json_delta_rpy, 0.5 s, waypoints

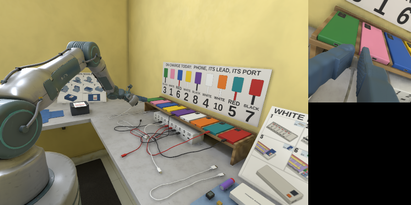R 469 714 127, 91 28 -29, 33 -93 13, 10. Base. Camera 303 -360 426, 21 94 -28, 98 -20 4

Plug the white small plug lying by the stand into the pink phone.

{"arm": {"position": {"x": 47.6, "y": 2.5, "z": 4.0}, "rotation": {"roll": 10.1, "pitch": -10.5, "yaw": 0.5}, "grip": 0.09}}
